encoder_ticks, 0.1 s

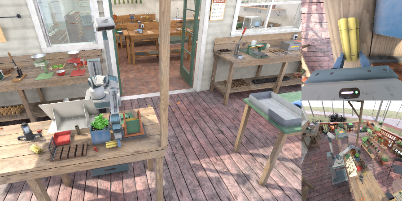R joints -29 65 -30 63 32 60 84, 700 167 39, 0 -1 -100, -100 -7 0, 44. Torso joints 593. Base. Camera 1790 224 1034, -85 16 -51, 20 98 -3
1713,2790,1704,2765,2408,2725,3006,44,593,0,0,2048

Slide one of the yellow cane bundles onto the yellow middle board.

1710,2775,1704,2777,2406,2722,2998,34,593,0,0,2048
